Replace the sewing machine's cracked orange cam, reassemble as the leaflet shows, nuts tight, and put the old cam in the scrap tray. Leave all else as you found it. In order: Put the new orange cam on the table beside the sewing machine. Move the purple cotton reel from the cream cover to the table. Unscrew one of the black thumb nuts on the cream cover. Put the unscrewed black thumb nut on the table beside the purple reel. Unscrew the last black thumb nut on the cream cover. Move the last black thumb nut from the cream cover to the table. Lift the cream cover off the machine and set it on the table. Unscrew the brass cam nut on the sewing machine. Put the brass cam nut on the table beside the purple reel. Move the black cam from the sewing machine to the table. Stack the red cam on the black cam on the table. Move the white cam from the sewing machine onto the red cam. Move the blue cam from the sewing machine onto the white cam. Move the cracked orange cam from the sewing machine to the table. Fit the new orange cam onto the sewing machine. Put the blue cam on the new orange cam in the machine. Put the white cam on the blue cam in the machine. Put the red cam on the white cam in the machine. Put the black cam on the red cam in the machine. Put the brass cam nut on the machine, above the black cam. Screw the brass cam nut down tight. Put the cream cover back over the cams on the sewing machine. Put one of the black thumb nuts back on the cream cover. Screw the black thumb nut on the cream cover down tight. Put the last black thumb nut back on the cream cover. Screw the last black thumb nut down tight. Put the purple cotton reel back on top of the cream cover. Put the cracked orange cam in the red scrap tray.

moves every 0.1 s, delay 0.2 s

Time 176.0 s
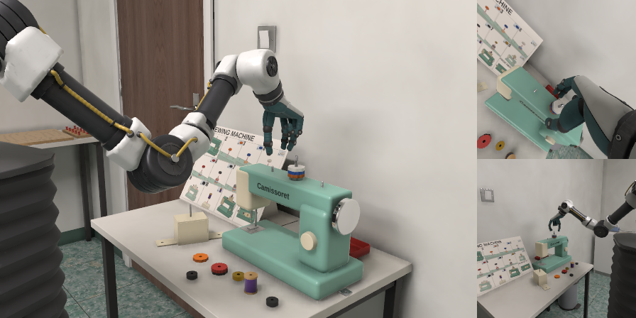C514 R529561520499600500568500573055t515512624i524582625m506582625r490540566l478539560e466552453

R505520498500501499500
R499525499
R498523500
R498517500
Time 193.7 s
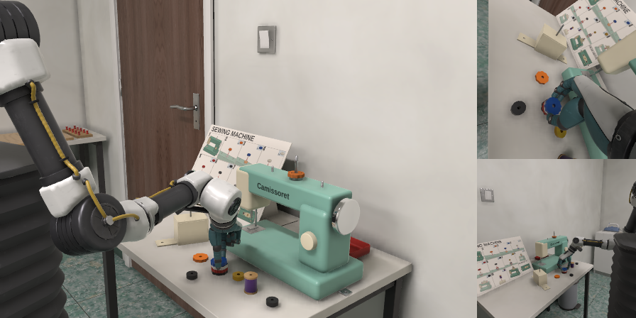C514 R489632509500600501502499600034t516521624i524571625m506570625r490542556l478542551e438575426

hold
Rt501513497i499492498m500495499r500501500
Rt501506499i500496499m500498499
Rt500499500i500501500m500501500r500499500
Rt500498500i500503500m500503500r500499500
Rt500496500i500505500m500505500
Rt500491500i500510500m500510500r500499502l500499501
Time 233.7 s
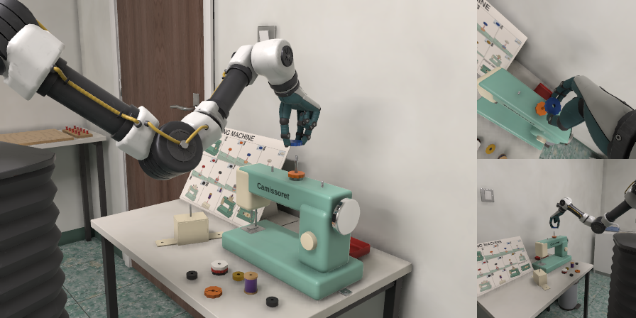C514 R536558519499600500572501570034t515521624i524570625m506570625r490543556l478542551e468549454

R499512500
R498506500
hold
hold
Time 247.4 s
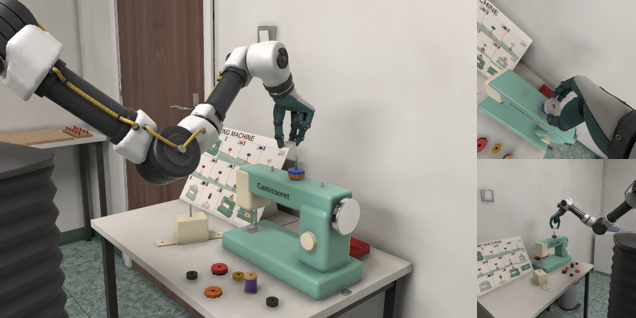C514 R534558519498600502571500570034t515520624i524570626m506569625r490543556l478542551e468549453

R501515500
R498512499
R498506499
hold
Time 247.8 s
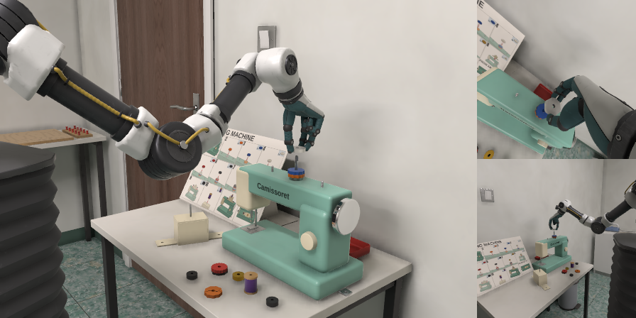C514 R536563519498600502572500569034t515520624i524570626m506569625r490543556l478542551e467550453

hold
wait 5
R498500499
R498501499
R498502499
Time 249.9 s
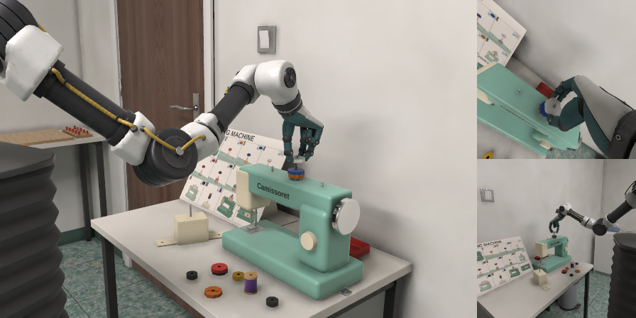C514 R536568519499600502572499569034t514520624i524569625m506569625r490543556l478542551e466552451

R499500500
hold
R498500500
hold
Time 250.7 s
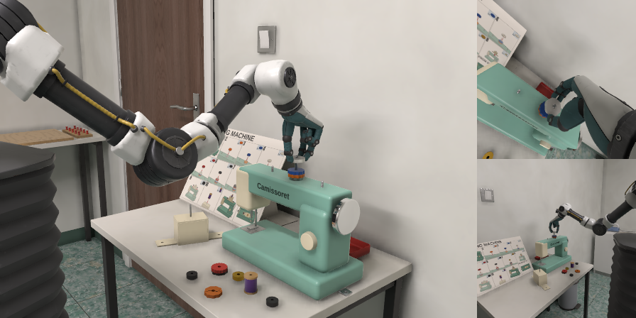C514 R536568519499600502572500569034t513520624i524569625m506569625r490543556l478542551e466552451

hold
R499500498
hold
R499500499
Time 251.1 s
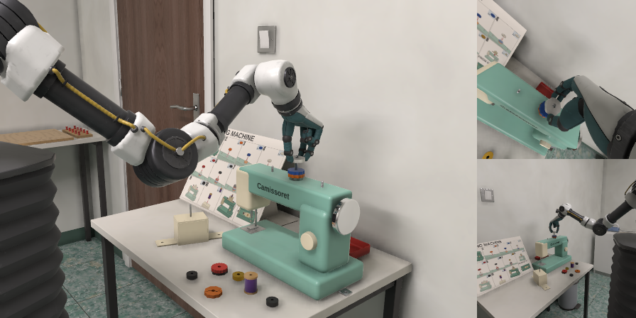C514 R536568519499600502572500569034t514521624i524570625m506569625r490543556l478542551e466552451

R500500500
hold
R499500501
R498499500
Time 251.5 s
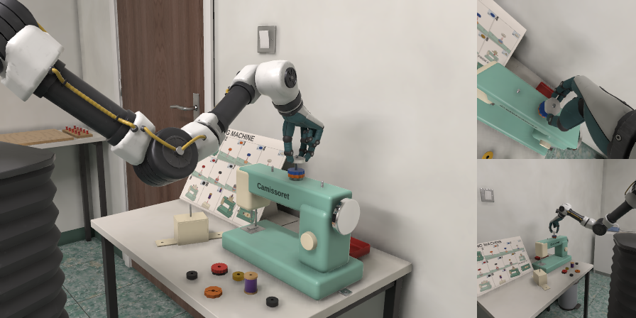C514 R537569519498600502572500569034t515520624i524570625m506569625r490543556l478542551e466552451

R497499499
hold
hold
Rt500514498i499491498m500494498
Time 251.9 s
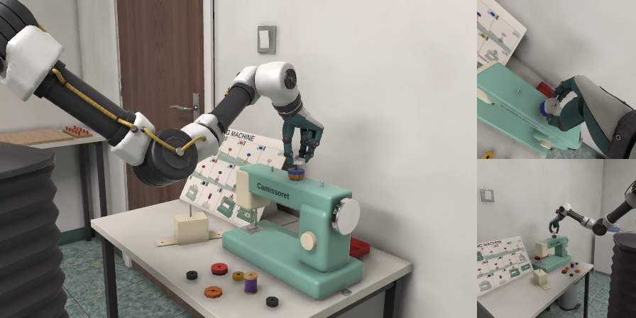C514 R536569519498600502572500569034t515520624i524570625m506569625r490543556l478542551e466552451

hold
hold
R498504499
R498509499
R498510500
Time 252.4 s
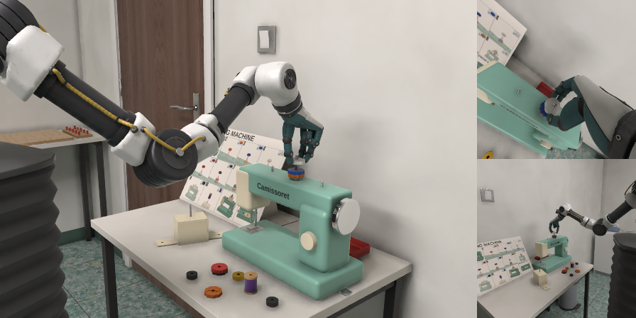C514 R536569519498600502572500569034t514520624i524570625m506569625r490543556l478542551e466553451

R499507500
R499504499
hold
hold
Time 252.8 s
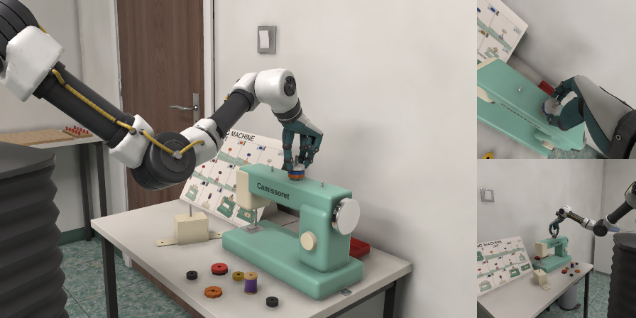C514 R536573519498600502572500569034t514520624i524570625m506569625r490543556l478542551e465554450

Rt502511498i499493499m500495499
Rt501504500i500498500m500498500
Rt500499500i500501500m500501500
Rt499497500i500503500m500503500
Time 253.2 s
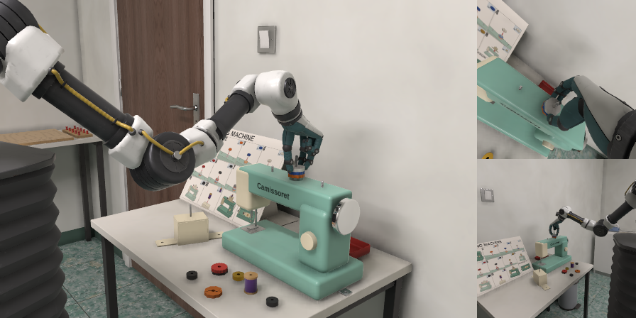C514 R536574519498600502572500569035t515520624i524570626m506569626r490543556l478542551e465554450

Rt499495500i500505500m500505500
Rt500488499i499514499m500514499r500498504l500500503
Rt501492500i499511500m500512500l500499503
Rm500508500r500498507l501498506
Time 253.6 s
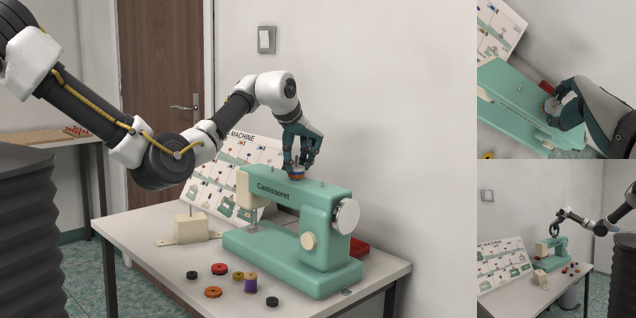C514 R536574518498600502572500569047t514514624i524577626m506576626r490542556l478542551e465554450

Rt501500500i500501500l500499504
Rr500500504l500500503
R498498500r500500502l500500502
Rr500500502
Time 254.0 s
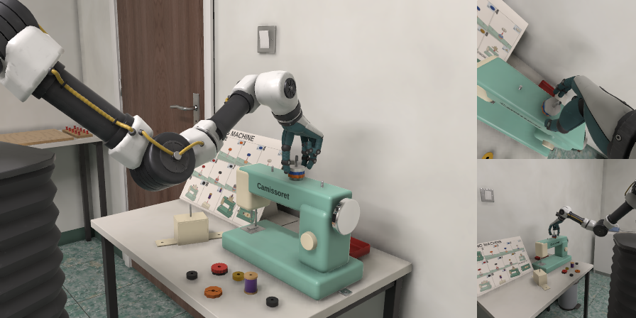C514 R536574519498600502572500569058t515510624i524583625m506584626r490541564l478540557e465554450

Rr500500502
Rl500500501
R499497500
R499492500
R498485500l501499501
R498476499
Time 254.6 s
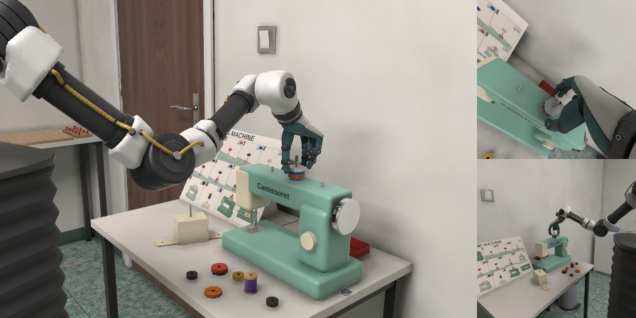C514 R536573519498600502572500569058t515510624i524583625m506584626r490541566l478540559e465554450

R498470500
R495472501500499500500
R488480501500498500500
R475489500500496500500
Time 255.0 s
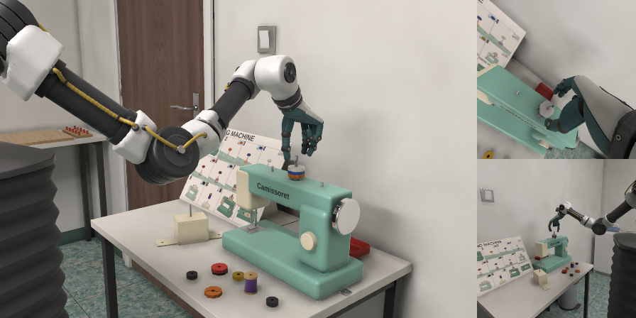C514 R536563519498600502572500569058t515510624i524583625m506584626r490541566l479539560e467551452

R463497498500493500500
R456510494500490500500
R456522489499488500500
R460533487499486500500
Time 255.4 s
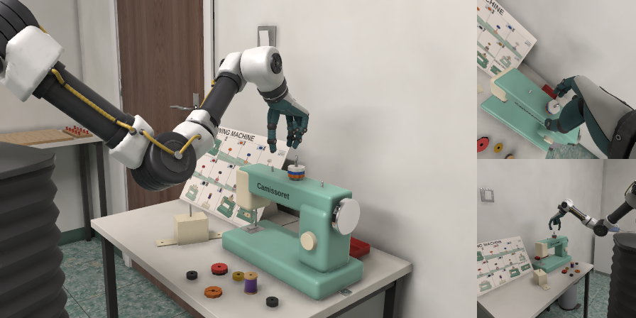C514 R520564517499600502564499577058t515510624i524583625m506584626r490541566l479539560e464556447

R464540488500484500500
R469544489500484500500
R472545491500484500500
R474547493500484500500
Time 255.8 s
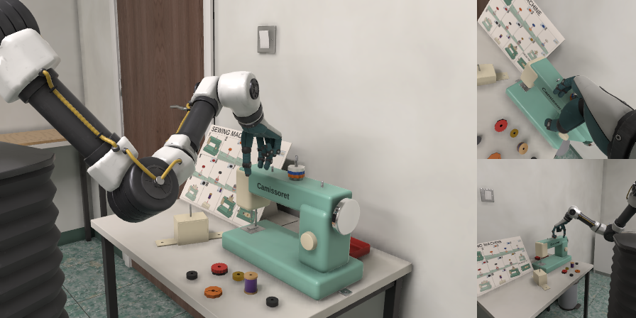C514 R508578513500600501548500588058t515510624i524583625m506584626r490541566l479539560e457564431

R475547495500484500500
R477548495500484500500
R478549496500485500500
R479550497500486500500
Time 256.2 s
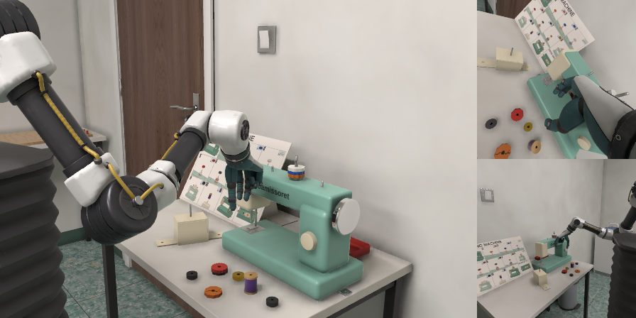C514 R498599510500600500526500597058t515510624i524583625m506584626r490541566l479539560e449569423

R481550499500487500500
R484546500500489499500
R487542500500492499500
R492531500500495500500
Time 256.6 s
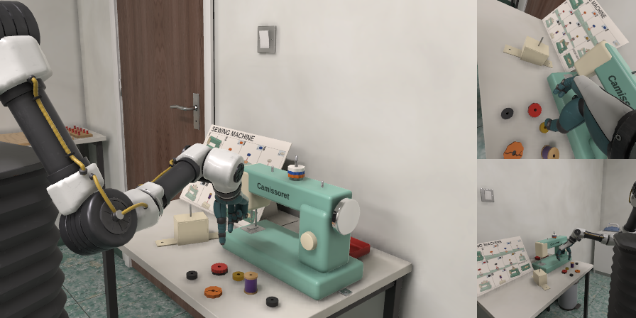C514 R491620509500600500507500600058t515510624i524583625m506584626r490541566l479539560e441573423

R496519500500497500500
R498507500
hold
hold
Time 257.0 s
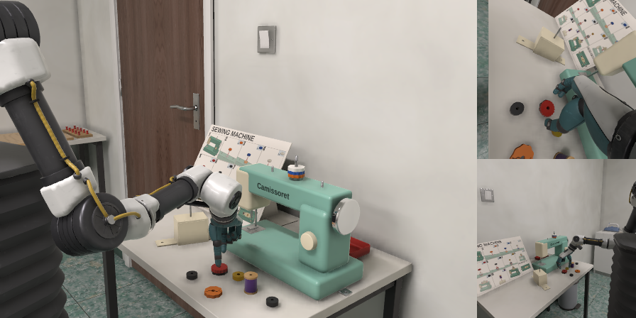C514 R489630509500600500502500600058t515510624i524583625m506584626r490541566l479539560e438575425

hold
R499503500
R499508500
R499511500
R499512500
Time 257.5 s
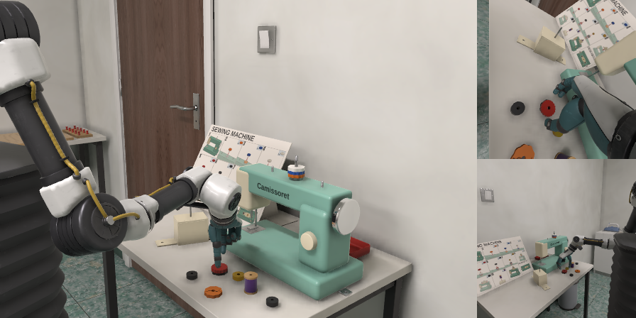C514 R488631509500600500502500600058t515510624i524583625m506584626r490541566l479539560e438575426

R499511499
R499507500
hold
hold
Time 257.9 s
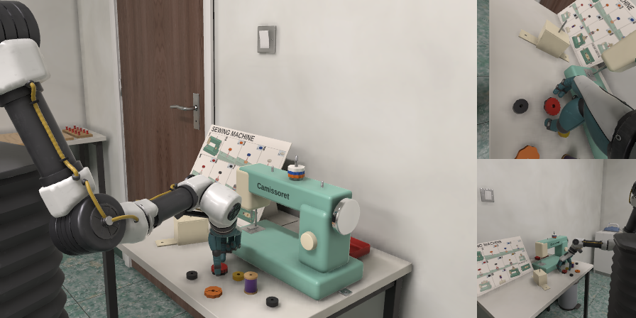C514 R488636509500600500502500600058t515510624i524583625m506584626r490541566l479539560e437575427

hold
hold
hold
R500499500
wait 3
Rt500506500i500495500m500495500
hold
Ri500495500m500495500
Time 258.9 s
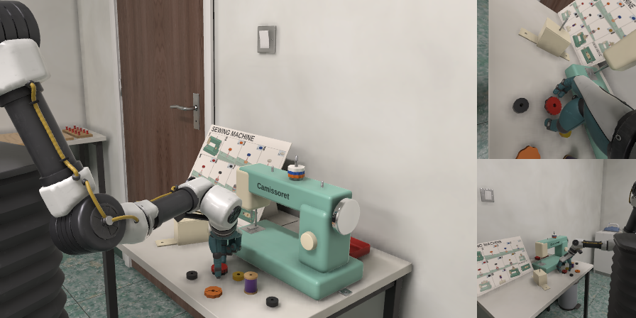C514 R489637509500600500502500600058t515510624i524583625m506584626r490541566l479539560e437575427

Rt500504500i500495500m500494500
Rt500504500i500495500m500495500
Ri500495500m500494500
Rt500503500i500495500m500494500
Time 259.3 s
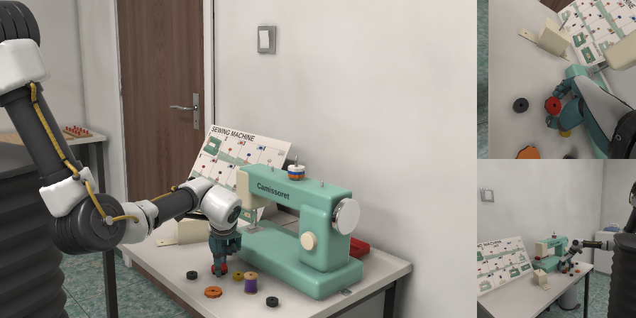C514 R489636509500600500502500600045t515517624i524577625m506576626r490541566l479539560e437575427

Rt500504500i500495500m500494500
Ri500495500m500499500
Rt500501500i500499500m500498499
Rt500506499i499497499m500496498r500500499l500500499
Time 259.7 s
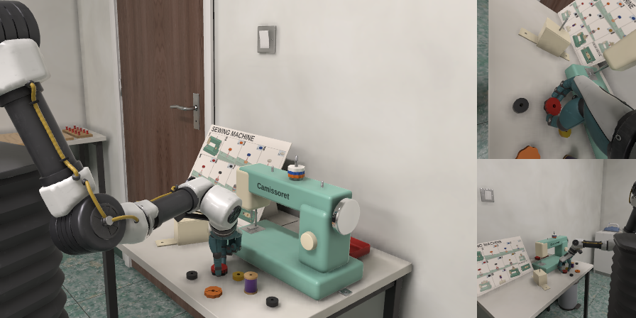C514 R489636509500600500502500600037t515519624i524571626m506571626r490541566l479539560e437575427

Rt501512498i499495499m500493498r500500497l500500497
Rt501515497i499493498m500493498l501500497
Rr500500497
Rt501515497i499492498m500492498r500500497l501501497
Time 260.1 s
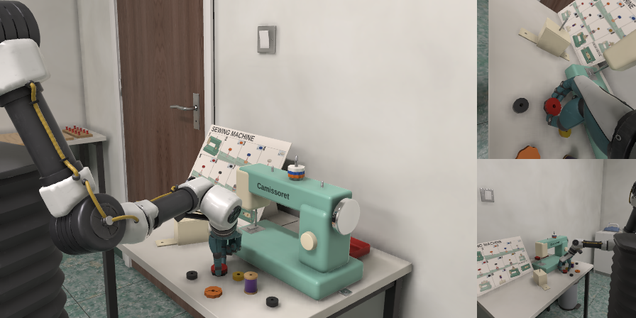C514 R489636509500600500502500600035t515520624i523570625m506570625r490541564l479539558e437575427

hold
Rr500500497
Rr500500497l500500498
hold
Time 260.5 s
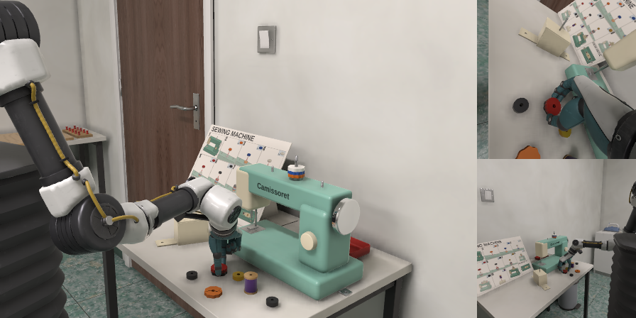C514 R489636509500600500502500600034t516520624i523570625m507570625r490540560l479540555e437575427

R499498500r500501497l500500498
R499492500
R500486500
R503478500r499501499l500501499
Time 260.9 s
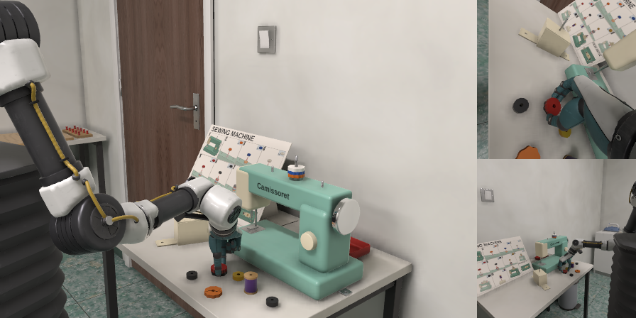C514 R489636509500600500502500600034t516520624i523570625m507569625r490541557l479540552e437575427

R507473499500502500500
R513464499500505500500
R518456499500507500500t500515497r500501499l500501499
R521450501500509500500
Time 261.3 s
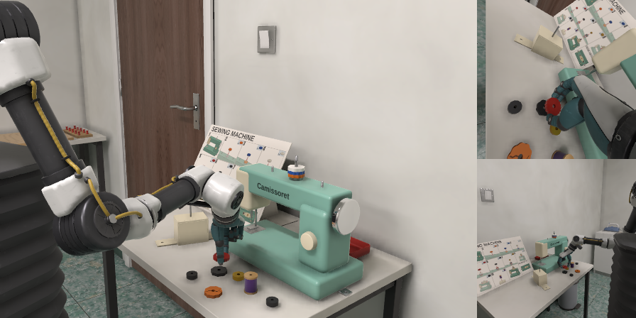C514 R493623509500600500507500600034t516520624i523570625m507569625r490542556l478541551e441574424

R520449502499511500500
R519448504499514500500
R518448505500515500500
R518447507500516499500
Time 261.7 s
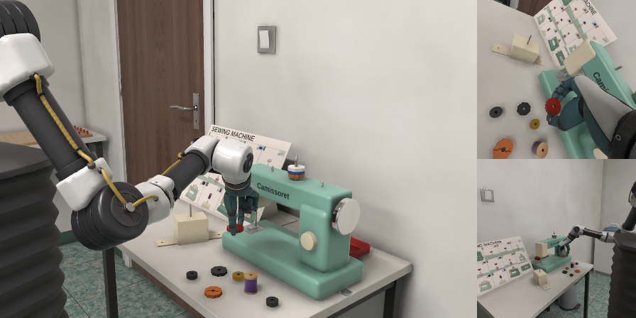C514 R501604509500600500521500598034t515520624i523570625m507570625r490543556l478542551e450569423

R519448508499516499500
R520448509499517500500
R522450509499517500500
R525452509500516500500
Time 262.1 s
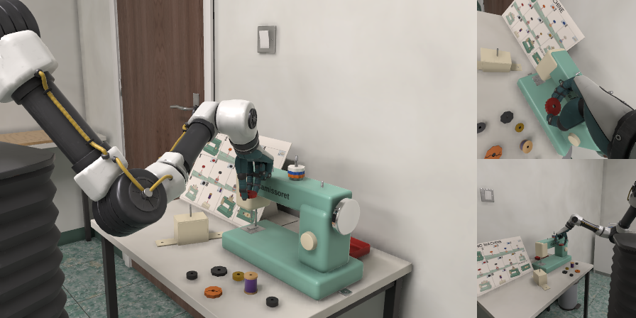C514 R509583512501600499544501590034t515520624i523570625m507570625r490543556l478542551e457564430

R529454510500516499500
R534457510499515499500
R537463510499513500500
R538473508500510499500
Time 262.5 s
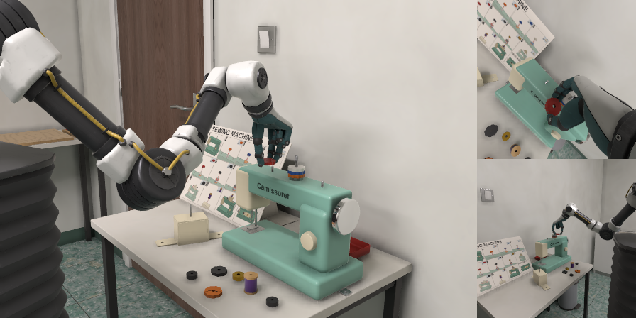C514 R521565516500600499563501578034t515520624i523570625m507570625r490543556l478542551e463557445

R534484506500508499500
R522499503
R510511501500502499500
R501515499
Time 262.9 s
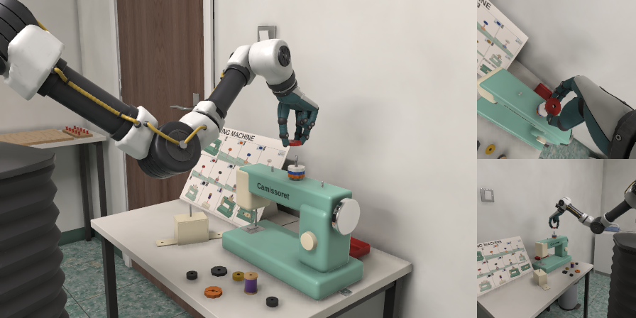C514 R535558519500600498572502570034t515520624i523570625m507570625r490543556l478542551e467549456

R498513499
R498506500
hold
hold
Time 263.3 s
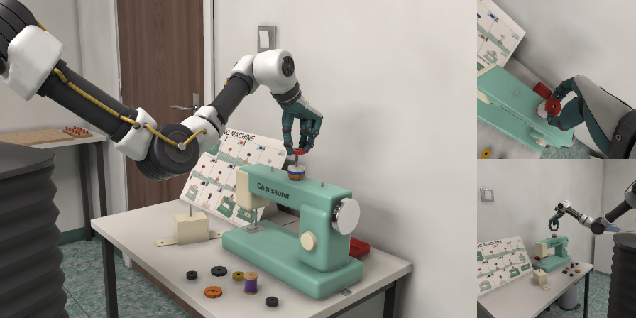C514 R536564519500600498572501569034t515520624i523570625m507570625r490543556l478542551e466551455

Rt502515497i500493499m499492498
hold
hold
hold
R498498499
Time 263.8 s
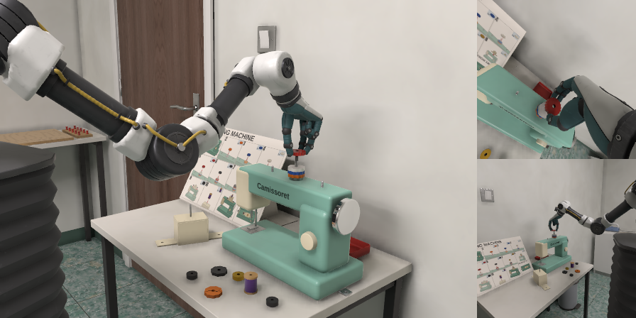C514 R536564519501600498572501569034t516520624i524570625m506569626r490543556l478542551e466551455

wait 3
R498499499
R498501499
R499502499
R499502499
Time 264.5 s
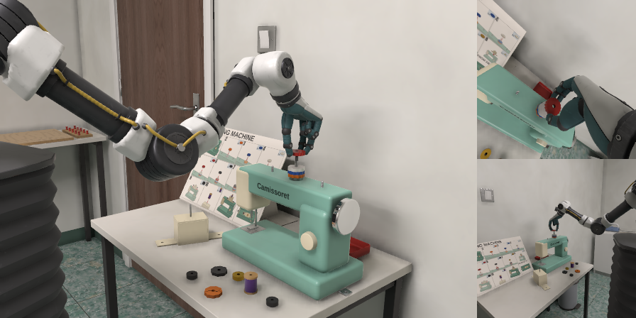C514 R536564519501600498572501569034t516520624i524570625m506569626r490543556l478542551e466551454

hold
hold
hold
R498502500
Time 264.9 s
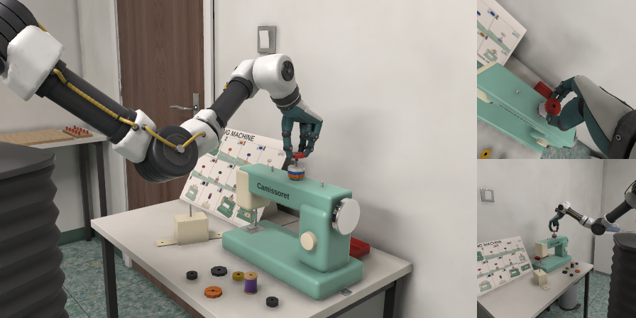C514 R536565519501600498572501569034t516520624i524570625m506569626r490543556l478542551e466551454

R498506500
R498508500
R499506499t500515497
hold
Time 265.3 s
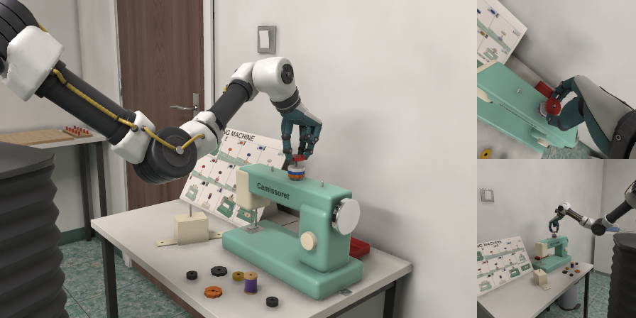C514 R536568519501600498572501569034t516520624i524570625m506569626r490543556l478542551e465552453

hold
R498498500
hold
hold
R499501499
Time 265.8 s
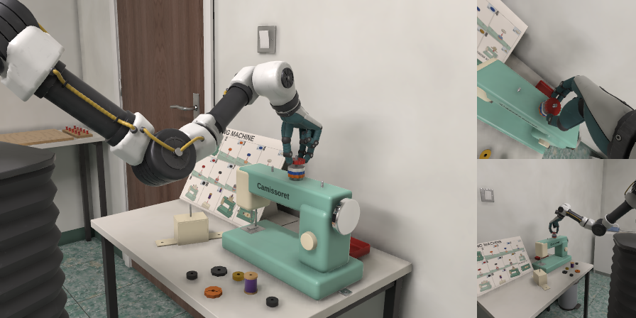C514 R536569519501600498572501569034t515520624i524570625m506569626r490543556l478542551e465553453

R499504499
R498504499
R498503500
hold
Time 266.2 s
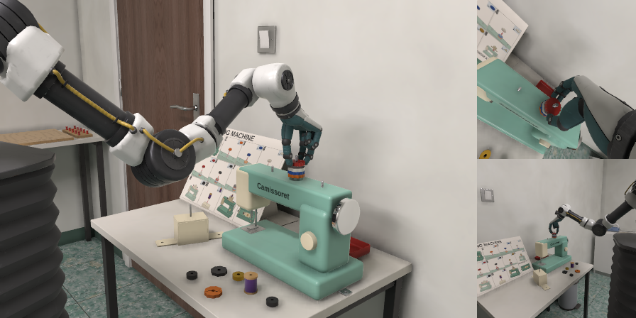C514 R536571519501600498572501569034t515520624i524570625m506569626r490543556l478542551e464553453

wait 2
Rt500511498i499495499m500495498
Rt500504500i500498500m500498500
Rt500499500i500501500m500501500
Rt500497500i500503500m500503500
